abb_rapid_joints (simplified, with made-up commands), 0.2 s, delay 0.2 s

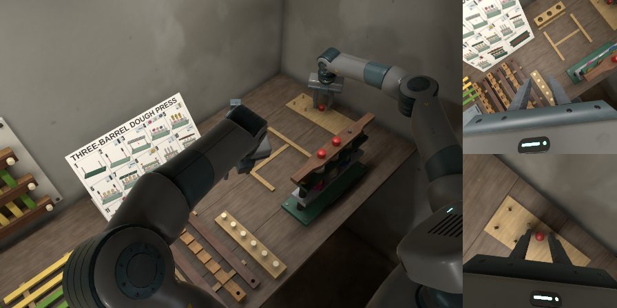R joints 98 50 -111 52 -87 76 61, 730 -629 30, 10 -17 -98, -86 -50 0, 46. L joints 143 20 -115 110 -61 61 53, 543 10 314, 34 -16 -93, -43 -90 0, 47. Torso joints 583. Base. Camera 113 351 997, 53 -41 -75, -66 -75 -6
T_ROB_R: MoveAbsJ [98.3,50.2,-111.5,51.8,-86.6,75.6,61.3], v10, fine, tool0;
T_ROB_R: g_MoveTo 45.5;
T_ROB_L: MoveAbsJ [143.2,20.4,-114.9,110.3,-61.4,60.7,53.3], v10, fine, tool0;
T_ROB_L: g_MoveTo 46.6;
Set_torso [582.9];
Set_base [0.0,0.0,0.0];

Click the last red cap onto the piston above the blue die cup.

T_ROB_R: MoveAbsJ [98.1,50.2,-111.4,51.5,-86.5,75.5,60.6], v10, fine, tool0;
T_ROB_R: g_MoveTo 5.5;
